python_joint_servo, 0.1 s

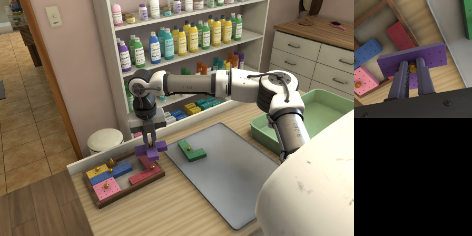R joints 42 102 -91 91 -78 89 67, 785 39 115, -1 -1 -100, -31 -95 1, 13. Torso joints 626. Base. Camera 167 295 668, 71 -42 -57, -53 -84 -5
arm.servo_j([0.733, 1.784, -1.596, 1.595, -1.355, 1.552, 1.167])
arm.gripper.move(0.013)
torso.move(0.626)
base.move(0.000, 0.000, 0.000)

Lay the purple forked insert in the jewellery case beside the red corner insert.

arm.servo_j([0.558, 1.745, -1.620, 1.350, -1.391, 1.561, 0.865])
arm.gripper.move(0.000)
